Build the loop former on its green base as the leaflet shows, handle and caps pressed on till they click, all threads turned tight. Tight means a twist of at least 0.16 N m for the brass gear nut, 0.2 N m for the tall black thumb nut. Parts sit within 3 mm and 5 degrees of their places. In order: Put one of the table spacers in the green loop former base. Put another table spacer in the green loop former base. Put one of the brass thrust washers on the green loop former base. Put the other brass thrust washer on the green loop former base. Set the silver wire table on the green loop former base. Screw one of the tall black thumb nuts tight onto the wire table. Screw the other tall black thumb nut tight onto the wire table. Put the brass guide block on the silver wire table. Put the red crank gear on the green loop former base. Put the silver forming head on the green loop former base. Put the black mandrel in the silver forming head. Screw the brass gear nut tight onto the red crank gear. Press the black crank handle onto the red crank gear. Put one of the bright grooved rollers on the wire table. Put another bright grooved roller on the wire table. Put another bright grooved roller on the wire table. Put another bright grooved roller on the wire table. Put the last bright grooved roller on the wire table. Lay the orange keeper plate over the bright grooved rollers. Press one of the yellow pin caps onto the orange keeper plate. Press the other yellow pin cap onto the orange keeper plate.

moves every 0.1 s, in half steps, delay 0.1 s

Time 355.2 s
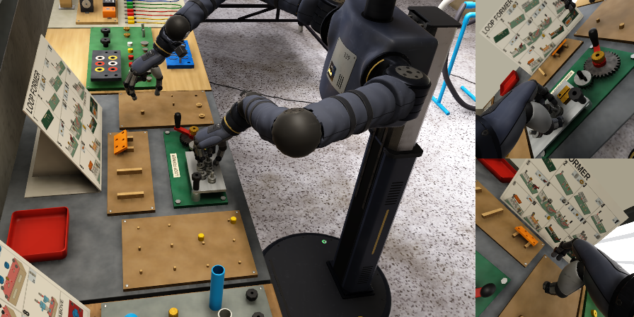C537 R443694582500600500407500463055t515512624i524582625m507583625r490540566l479539560e511623655 L495709524500600500600500494014t515474624i515432626m507458569r490459560l478460555e538631448

L501466498500500500500m500500502
L503442488t500501500m500500502r500500502l500500502
L507428473r500500502e530450470
R497500492501502498500 L511432448501498498500l500500502e549450456
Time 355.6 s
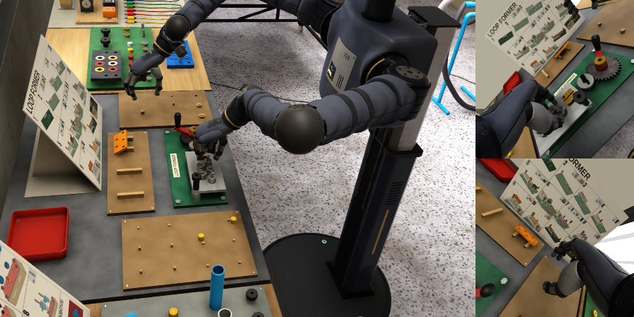C537 R443694582500600500407500463055t515512624i524582625m507583625r490540566l479539560e511623655 L495702523500600500600500494015t515474624i515432626m507457573r490459564l478461557e539627447

R488504477502504496500 L516450422r500501501e572466439
R477508457502506494500 L519474404500496500500e583488433
R468510443502508490500 L518488397500496500500l501500501e593496431
R462514431503508488500 L519498395500496500500e596506439
